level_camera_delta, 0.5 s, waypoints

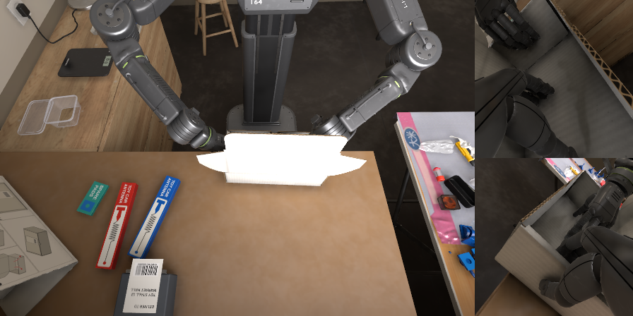R -51 684 365, -1 100 1, 100 1 1, 17, tips 14 29 103, 18 59 105, 3 58 105, -10 59 102, -24 55 92. L 120 716 347, -1 100 -1, 99 2 10, 81, tips 13 11 103, 18 -88 105, 4 -91 105, -11 -90 102, -24 -88 86. Base. Camera 1560, -3 89 46, 100 3 0

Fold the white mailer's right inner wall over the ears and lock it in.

R499498498500499479483t500524490i499477493m501489497r500496499l500498500 L502507502501500496492t499499500i500498500m500510502r500500500l500500500 B500500500
